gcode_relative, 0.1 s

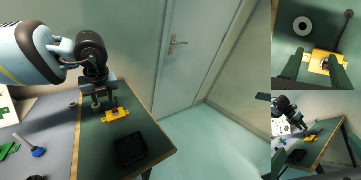R 401 -335 187, 57 82 -7, 80 -57 -19, 110. L 557 114 89, 24 11 -96, 38 -92 -1, 44. Base. Camera 267 -4 331, 83 -4 -56, -5 -100 0

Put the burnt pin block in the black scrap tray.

T2 G91 G1 X-8.5 Y-14.7 Z-0.3 A1.4 B-3.4 C-0.2 S43.9
